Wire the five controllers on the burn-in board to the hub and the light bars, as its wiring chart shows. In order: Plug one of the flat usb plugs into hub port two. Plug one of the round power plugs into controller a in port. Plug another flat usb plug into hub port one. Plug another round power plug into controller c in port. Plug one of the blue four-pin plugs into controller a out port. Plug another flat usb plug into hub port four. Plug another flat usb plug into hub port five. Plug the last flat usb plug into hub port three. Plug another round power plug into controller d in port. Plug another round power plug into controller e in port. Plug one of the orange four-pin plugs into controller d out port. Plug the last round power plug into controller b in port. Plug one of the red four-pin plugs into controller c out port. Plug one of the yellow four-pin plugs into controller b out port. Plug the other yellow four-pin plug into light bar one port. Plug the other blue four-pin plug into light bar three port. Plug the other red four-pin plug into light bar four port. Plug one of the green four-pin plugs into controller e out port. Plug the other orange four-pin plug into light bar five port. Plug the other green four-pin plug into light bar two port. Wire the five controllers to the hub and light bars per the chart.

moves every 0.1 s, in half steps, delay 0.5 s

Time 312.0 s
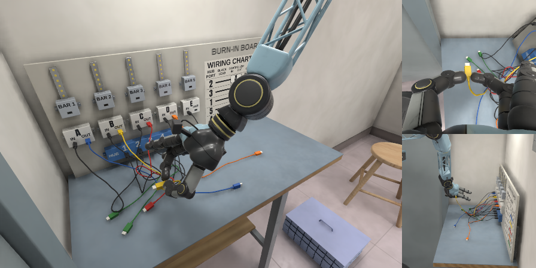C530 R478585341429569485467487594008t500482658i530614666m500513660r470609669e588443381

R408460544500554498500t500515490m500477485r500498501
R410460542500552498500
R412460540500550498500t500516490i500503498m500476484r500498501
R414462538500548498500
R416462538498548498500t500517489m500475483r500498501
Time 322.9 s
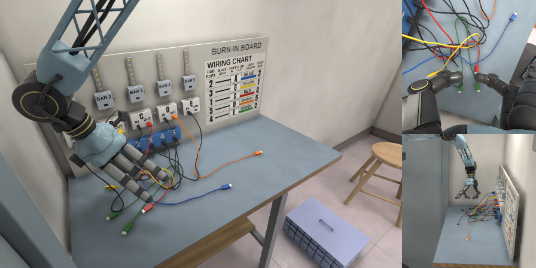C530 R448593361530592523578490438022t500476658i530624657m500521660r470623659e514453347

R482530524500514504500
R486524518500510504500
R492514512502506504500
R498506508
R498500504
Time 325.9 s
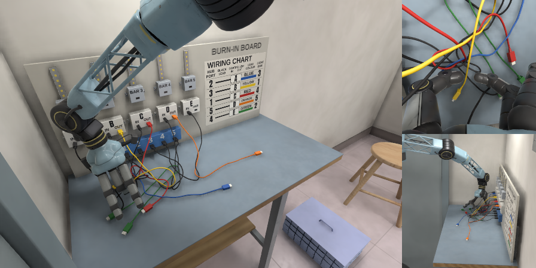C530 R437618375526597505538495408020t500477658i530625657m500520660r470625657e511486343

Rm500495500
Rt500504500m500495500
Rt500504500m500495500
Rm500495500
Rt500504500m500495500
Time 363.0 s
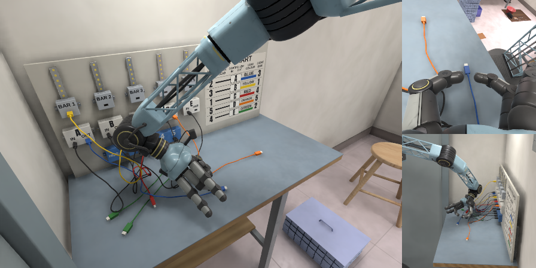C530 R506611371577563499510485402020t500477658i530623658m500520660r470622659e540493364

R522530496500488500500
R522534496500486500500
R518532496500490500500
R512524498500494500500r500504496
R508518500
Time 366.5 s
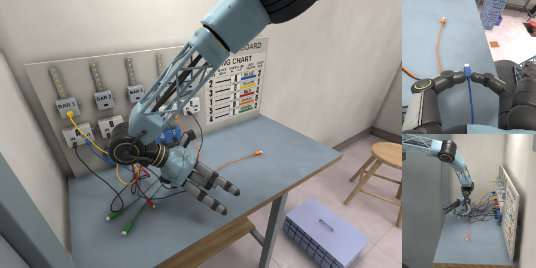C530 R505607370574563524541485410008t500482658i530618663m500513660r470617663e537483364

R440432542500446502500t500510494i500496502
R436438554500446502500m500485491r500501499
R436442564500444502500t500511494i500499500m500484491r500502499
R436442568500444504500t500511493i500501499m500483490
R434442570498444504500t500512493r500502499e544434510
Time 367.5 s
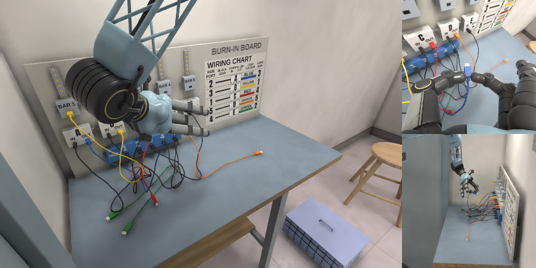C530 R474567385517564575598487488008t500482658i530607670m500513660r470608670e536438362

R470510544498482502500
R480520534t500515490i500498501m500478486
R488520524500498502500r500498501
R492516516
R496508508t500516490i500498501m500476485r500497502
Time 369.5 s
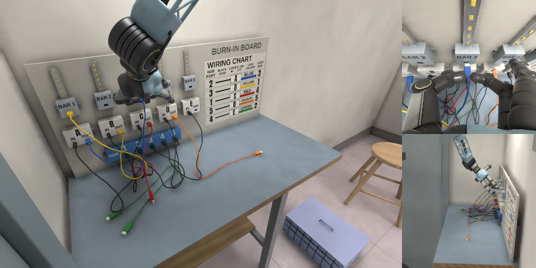C530 R450559412473567569590492543007t500482659i530595676m500513661r470595676e550431367

Rt500516490m500475484
Rt500518488m500472481
Rt500520486m500470478
R498500508t500522484m500467474
R498500510m500467475
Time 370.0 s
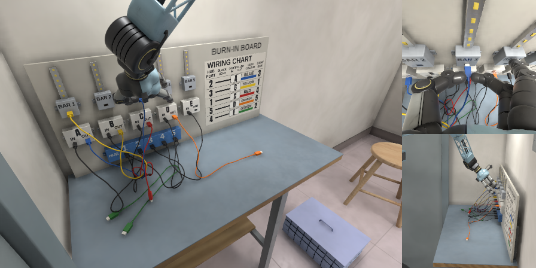C530 R449559413475568569590491542008t500482658i530595676m500513661r470595677e548431366

R496500514
R494500518502502498500
R494500520
R494500518502504498500
R498500516502504498500
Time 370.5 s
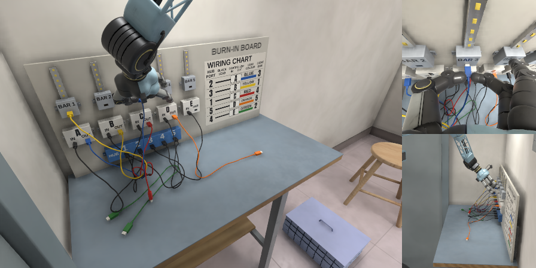C530 R449559413477568570591490541008t500483658i530595676m500513660r470595677e547431366

R498500516502504496500
R498500514502504496500
hold
Rt500521486m500466474
hold
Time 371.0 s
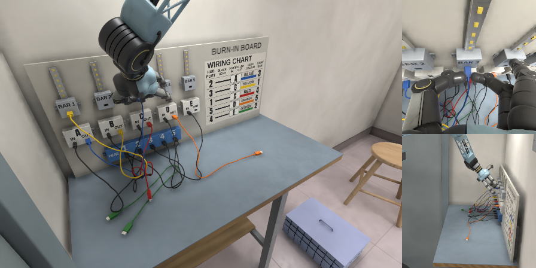C530 R448559414479568571591488539007t500483658i530595676m500513660r470595677e546432366

hold
R500500508
R500500500502502500500t500517490m500473482
Rt500506497m500490495
Rt500500499m500499500
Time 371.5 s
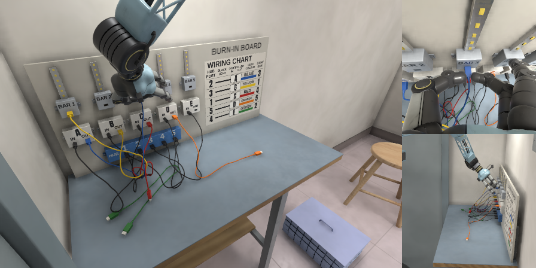C530 R448559415481568571592486537008t500483658i530595676m500514661r470595677e544432365

R502500502t500499500m500501500
Rt500499500
Rt500498500m500502500
Rt500496500m500504500
Rt500496500m500504500
Rt500498500i500514493r500515492
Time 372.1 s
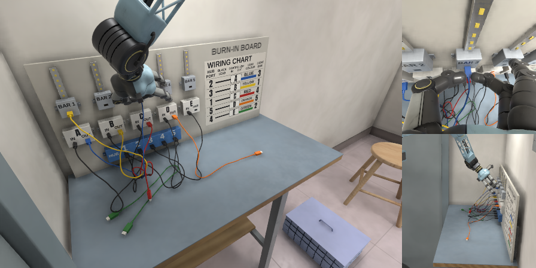C530 R448559414482567572592486537008t500483658i530595676m500513661r470595677e544432365

Ri500517491m500502499r500519490
R500498498i500517490r500518489
R504492494t500497500i500516489m500504499r500514490
R508484488i500514490m500504500r500510492
R512476478t500497500i500510492r500510492
R516474466i500505496
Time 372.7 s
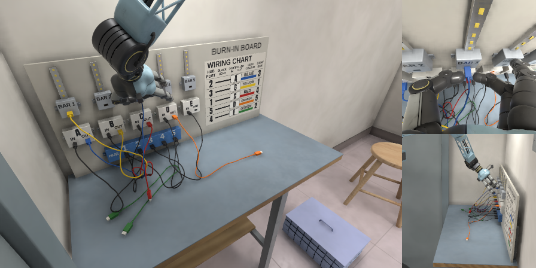C530 R448559415482567572592486536016t500479658i530601673m500518661r470602673e543432364

R522490450498498500500i500502498e512478498
R526510438i500504496r500501499e508490500
R530534426496500498500i500503497e498508502
R532552416494500498500i500503497
R534564410494498498500i500504496
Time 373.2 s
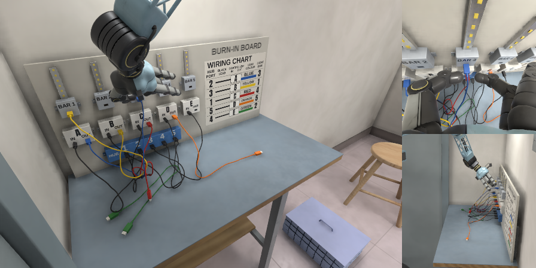C530 R450555411482567572592486536022t500476658i530622659m500522660r470622659e545429364

R536568408496498498500i500504496r500502498
R534570406494500498500
R532570406494500498500
R536570408494498496500i500503497r500503497e472556498
R536570408494498496500e476558500
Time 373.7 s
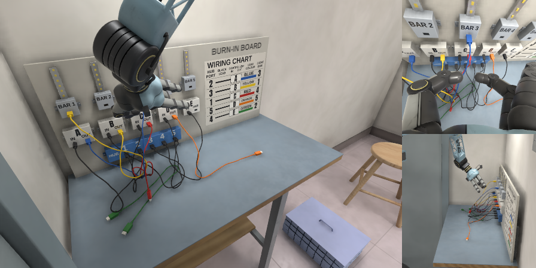C530 R456561394481569570592486538023t500476658i530622659m500522660r470623659e546428364

R534566412
R530562418496500498500i500503497
R524548432496498498500
R518534454
R510520474498500500500
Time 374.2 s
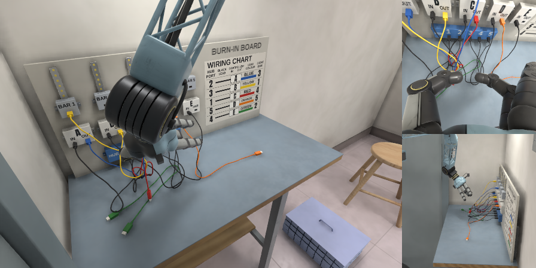C530 R467581367482573566591486540023t500476658i530622660m500522660r470623659e539439364

R504510486i500503497
R502502496
hold
Ri500503497
hold
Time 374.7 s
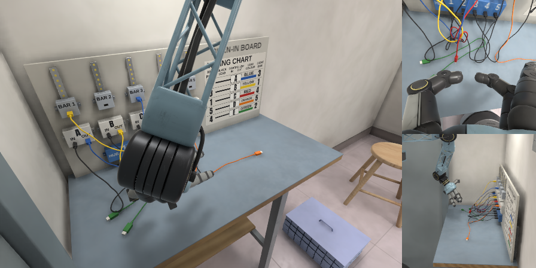C530 R474594349482575564590486541023t500476658i530621661m500522660r470622659e532452362

Ri500503497
R500498500496508496500i500506494
R502496500494518492500
R502494500490530488500
R504492500486540484500
R504492502482546482500e506512506
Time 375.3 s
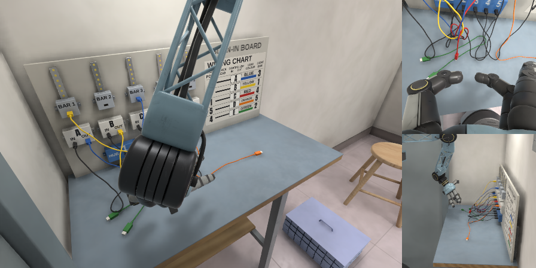C530 R474595348482575563590487541023t500476658i530618663m500522660r470622659e532454362

R506492502480548484500i500503497
R506492502478548486500
R506490502476548488500i500503497
R506490504474548490500i500503497
R508492506474548492500
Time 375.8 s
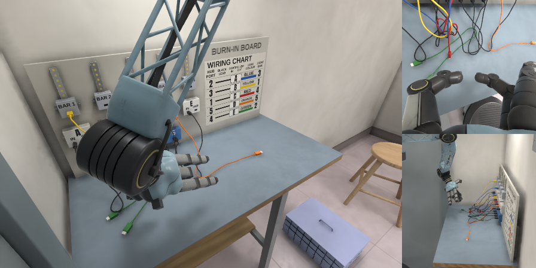C530 R475594348505581558596480519023t500476658i530619662m500522660r470622659e531453361

R510494504474548496500i500505496
R510492504474548498500
R510492506474548500500i500505496
R508496508474548504500i500505496e560538530
R502502510474548506500i500504496e568546530
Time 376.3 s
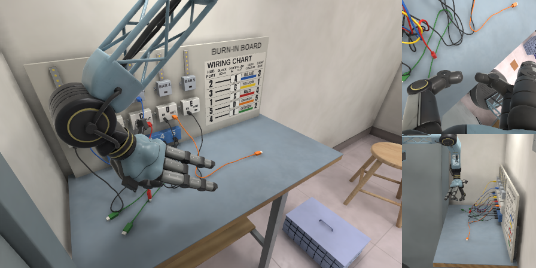C530 R477592348535589531593469482023t500476658i530616664m500522660r470622659e535459365

R500506512474548508500
R496508514476548512500i500504496
R496510514478548514500
R496510512478548516500
R496512512480548518500
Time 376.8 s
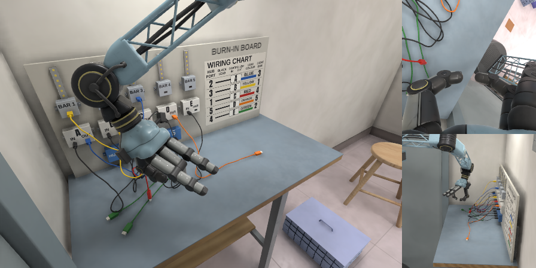C530 R479590348541591496580462454023t500476658i530621660m500522660r470622659e547466371

R496512510482548520500
R496512510486548522500
R496512510488548524500
R498512508488548526500i500505496
R498512508492548526500
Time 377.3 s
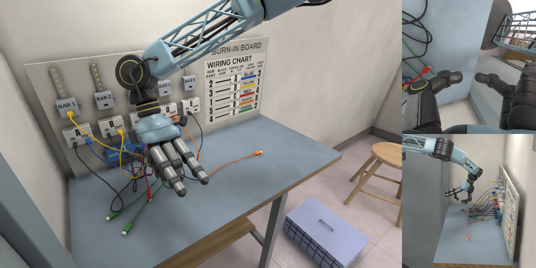C530 R477592351522590462558457431023t500476658i530621660m500522660r470622659e566478378

R498512506494548526500i500503497e612548492
R496512506496546528500e602546488
R494514506498544526500e586532488
R488516512502536522500e560528488
R482520516502528516500e532528490
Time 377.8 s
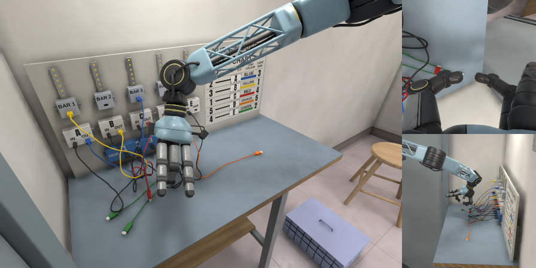C530 R475595353481584449530455416023t500476658i530623658m500522660r470622659e590488381

R476526522502518512500e508526492
R472528526502512508500e492530492
R474526526502508506500e488528492
R480520520502506504500e488522494
R488512512
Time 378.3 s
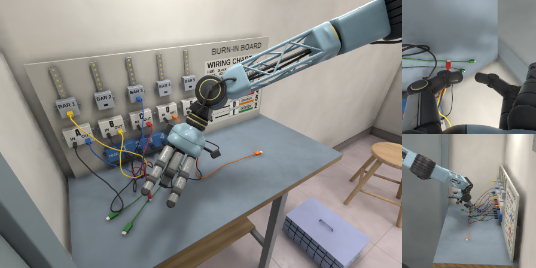C530 R471598356447575461505457410023t500476658i530625657m500522660r470622659e612497379

R494506506
R498500502500502500500
hold
hold
hold
